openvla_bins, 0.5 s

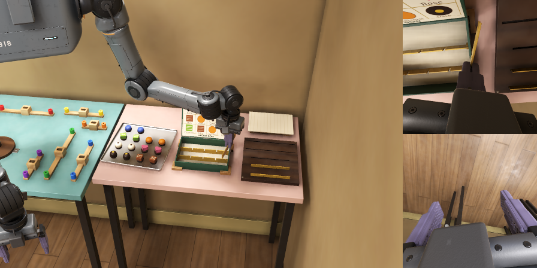R -483 327 1213, 0 78 62, -96 18 -23, 94. L 104 34 1650, 1 76 65, 91 26 -31, 1. Base. Camera 1131, 0 -78 -62

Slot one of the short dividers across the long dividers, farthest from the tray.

128 128 128 128 128 128 255 95 131 135 129 87 94 0 128 128 128
